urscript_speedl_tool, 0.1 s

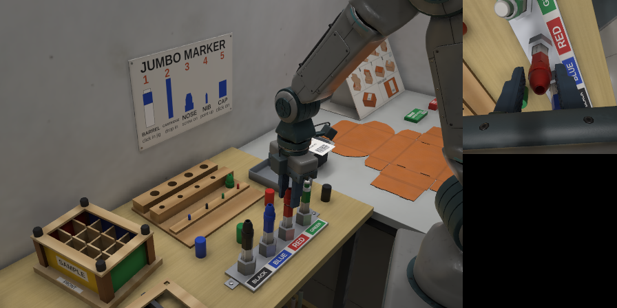R 128 542 766, 0 100 0, 49 0 -87, 33. Camera 652, 0 49 87, 100 0 0

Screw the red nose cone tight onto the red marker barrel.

speedl(in_tool([0.000, 0.000, 0.000, 0.03, -0.03, -2.05]), a=5)
rq_move(179)
